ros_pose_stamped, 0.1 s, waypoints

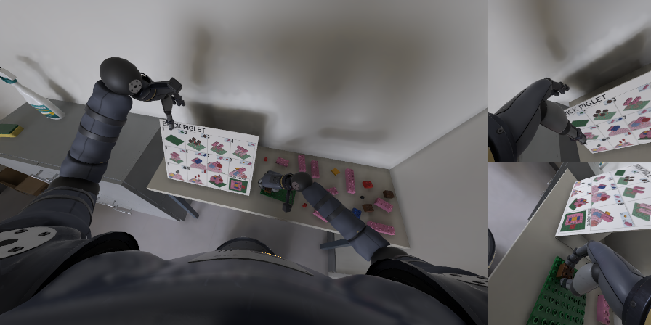R 423 -79 787, 15 -4 -99, 31 95 1, 25, tips 14 24 124, 22 64 125, 8 65 125, -10 43 56, -22 42 51. L 534 282 1111, 0 0 -100, -100 0 0, 96, tips 15 12 123, 21 -106 124, 4 -106 125, -13 -107 122, -28 -104 102. Base. Camera 116 6 1508, 52 5 -85, 9 -100 0
right_pose: {position: {x: 0.4229, y: -0.0795, z: 0.7872}, orientation: {x: 0.157, y: 0.984, z: -0.010, w: 0.080}}
right_gripper: {position: 0.0249}
right_thumb: {thumb_x: 0.0142, thumb_y: 0.0242, thumb_z: 0.1242}
right_index: {index_x: 0.0215, index_y: 0.0637, index_z: 0.1253}
right_middle: {middle_x: 0.0076, middle_y: 0.0645, middle_z: 0.1248}
right_ring: {ring_x: -0.0099, ring_y: 0.0431, ring_z: 0.0559}
right_little: {little_x: -0.0216, little_y: 0.0416, little_z: 0.0506}
left_pose: {position: {x: 0.5338, y: 0.2820, z: 1.1110}, orientation: {x: -0.707, y: 0.707, z: -0.001, w: 0.000}}
left_gripper: {position: 0.0960}
left_thumb: {thumb_x: 0.0151, thumb_y: 0.0120, thumb_z: 0.1231}
left_index: {index_x: 0.0211, index_y: -0.1057, index_z: 0.1242}
left_middle: {middle_x: 0.0040, middle_y: -0.1062, middle_z: 0.1253}
left_ring: {ring_x: -0.0125, ring_y: -0.1069, ring_z: 0.1215}
left_little: {little_x: -0.0281, little_y: -0.1044, little_z: 0.1022}
base: {forward: 0.0000, left: 0.0000, turn_left: 0.000}

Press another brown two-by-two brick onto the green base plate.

right_pose: {position: {x: 0.4229, y: -0.0795, z: 0.7872}, orientation: {x: 0.155, y: 0.985, z: -0.012, w: 0.077}}
right_gripper: {position: 0.0209}
right_thumb: {thumb_x: 0.0142, thumb_y: 0.0237, thumb_z: 0.1242}
right_index: {index_x: 0.0217, index_y: 0.0644, index_z: 0.1258}
right_middle: {middle_x: 0.0074, middle_y: 0.0647, middle_z: 0.1250}
right_ring: {ring_x: -0.0101, ring_y: 0.0433, ring_z: 0.0553}
right_little: {little_x: -0.0213, little_y: 0.0412, little_z: 0.0509}
left_pose: {position: {x: 0.5365, y: 0.2820, z: 1.1104}, orientation: {x: -0.707, y: 0.707, z: 0.000, w: 0.000}}
